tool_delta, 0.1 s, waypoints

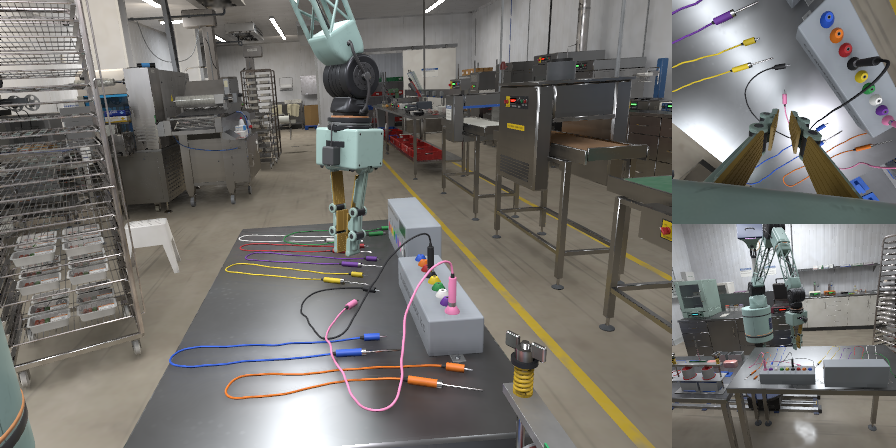R 5 317 962, -8 100 -5, 69 2 -72, 22. Base. Camera 473, -2 27 96, 100 6 0

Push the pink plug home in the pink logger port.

R506501570499505493500 B500500500
